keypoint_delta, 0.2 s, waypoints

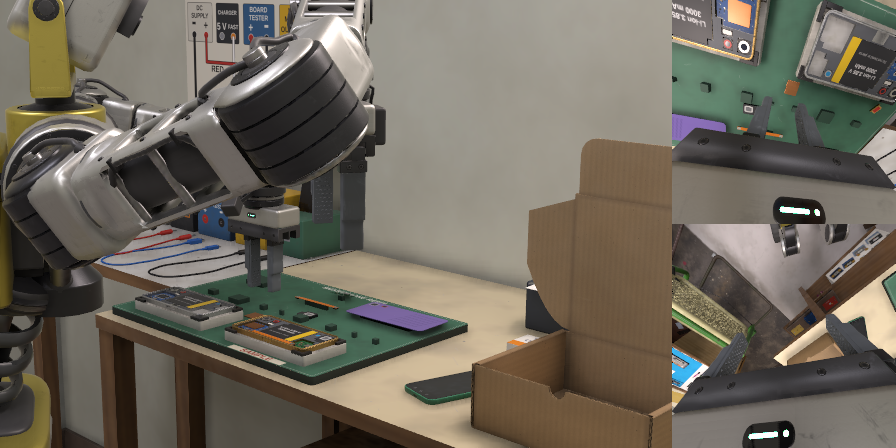R 1 233 1062, 0 100 0, -23 0 97, 110. L -110 454 1657, 0 100 0, -74 0 68, 34. Base. Camera 521, 0 21 98, 100 0 0

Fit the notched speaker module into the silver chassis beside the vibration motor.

R500500500 L549505500498500498501500501 B500500500
